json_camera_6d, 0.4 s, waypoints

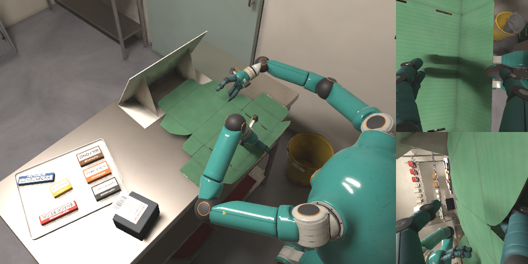R 100 -167 1516, -81 58 -9, 24 47 85, 69, tips 0 -44 146, 12 43 146, -12 43 146. L 226 49 1364, 42 32 85, 74 42 -53, 125, tips 0 72 146, 12 -71 147, -12 -70 147. Base. Camera 1158, 0 -61 -79
{"right": {"position": [0.100, -0.167, 1.516], "rotation": [-0.537, -0.666, 0.519, 0.238, 0.470, 0.850], "gripper": 0.069, "thumb": [0.000, -0.044, 0.146], "index": [0.012, 0.043, 0.146], "middle": [-0.012, 0.043, 0.146]}, "left": {"position": [0.226, 0.049, 1.364], "rotation": [0.527, -0.848, 0.063, 0.738, 0.419, -0.529], "gripper": 0.125, "thumb": [0.000, 0.072, 0.146], "index": [0.012, -0.071, 0.147], "middle": [-0.012, -0.070, 0.147]}, "base": [0.000, 0.000, 0.000]}

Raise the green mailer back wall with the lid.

{"right": {"position": [0.100, -0.168, 1.516], "rotation": [-0.537, -0.665, 0.519, 0.239, 0.470, 0.850], "gripper": 0.069, "thumb": [0.000, -0.044, 0.146], "index": [0.012, 0.043, 0.147], "middle": [-0.012, 0.043, 0.147]}, "left": {"position": [0.226, 0.054, 1.372], "rotation": [0.527, -0.847, 0.063, 0.738, 0.421, -0.527], "gripper": 0.125, "thumb": [0.000, 0.071, 0.146], "index": [0.012, -0.070, 0.147], "middle": [-0.012, -0.070, 0.147]}, "base": [0.000, 0.000, 0.000]}
